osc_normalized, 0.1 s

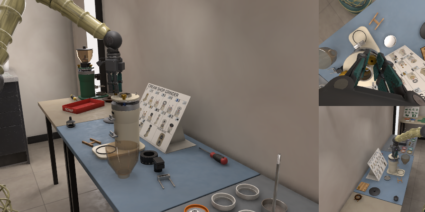R 540 -508 301, 0 0 -100, 99 16 0, 21. Base. Camera -569 -1347 594, 85 46 -27, 47 -88 -1

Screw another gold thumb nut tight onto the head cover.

[0.000, 0.000, 0.000, 0.001, -0.002, -0.268, 1.00, 0.000, 0.000, 0.000]
